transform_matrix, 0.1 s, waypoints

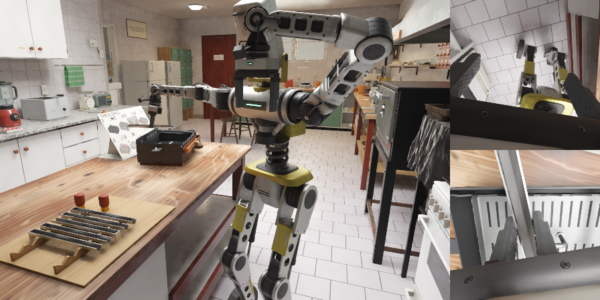R 113 -794 199, 17 -13 -98, -60 -80 0, 22. L 342 215 426, 0 0 -100, 0 -100 0, 110. Base. Camera 946 759 527, -65 -71 -27, -74 67 -1
right matrix: 0.781 -0.600 0.170 0.113 -0.587 -0.800 -0.128 -0.794 0.212 0.000 -0.977 0.199; gripper: 0.022
left matrix: 1.000 0.001 0.000 0.342 0.001 -1.000 0.001 0.215 0.000 -0.001 -1.000 0.426; gripper: 0.110
base: 0.000 0.000 0.000

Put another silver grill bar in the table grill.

right matrix: 0.785 -0.596 0.170 0.113 -0.582 -0.803 -0.131 -0.794 0.214 0.004 -0.977 0.200; gripper: 0.000
left matrix: 1.000 0.001 0.001 0.342 0.001 -1.000 0.000 0.216 0.001 0.000 -1.000 0.426
base: 0.000 0.000 -0.052
